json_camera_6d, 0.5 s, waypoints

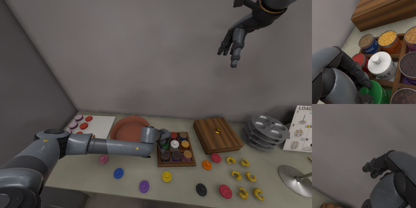R 259 -169 403, 0 74 67, 14 -67 73, 96, tips 17 -13 122, 29 106 123, 6 107 125, -18 107 121. L 54 243 698, 2 75 66, -69 49 -53, 10, tips 16 -32 123, 24 -58 125, 6 -59 125, -14 -43 56. Base. Camera 724, 0 -74 -67
{"right": {"position": [0.259, -0.169, 0.403], "rotation": [-0.990, -0.094, 0.103, 0.140, -0.665, 0.734], "gripper": 0.096, "thumb": [0.017, -0.013, 0.122], "index": [0.029, 0.106, 0.123], "middle": [0.006, 0.107, 0.125], "ring": [-0.018, 0.107, 0.121]}, "left": {"position": [0.054, 0.243, 0.698], "rotation": [0.721, 0.450, -0.527, -0.693, 0.487, -0.532], "gripper": 0.010, "thumb": [0.016, -0.032, 0.123], "index": [0.024, -0.058, 0.125], "middle": [0.006, -0.059, 0.125], "ring": [-0.014, -0.043, 0.056]}, "base": [0.000, 0.000, 0.000]}

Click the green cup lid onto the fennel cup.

{"right": {"position": [0.259, -0.169, 0.403], "rotation": [-0.990, -0.094, 0.103, 0.140, -0.665, 0.733], "gripper": 0.096, "thumb": [0.017, -0.013, 0.122], "index": [0.029, 0.106, 0.124], "middle": [0.006, 0.107, 0.125], "ring": [-0.018, 0.107, 0.121]}, "left": {"position": [0.054, 0.241, 0.696], "rotation": [0.721, 0.450, -0.527, -0.693, 0.487, -0.532], "gripper": 0.030, "thumb": [0.017, -0.024, 0.123], "index": [0.026, -0.071, 0.125], "middle": [0.006, -0.071, 0.125], "ring": [-0.014, -0.042, 0.062]}, "base": [0.000, 0.000, 0.000]}
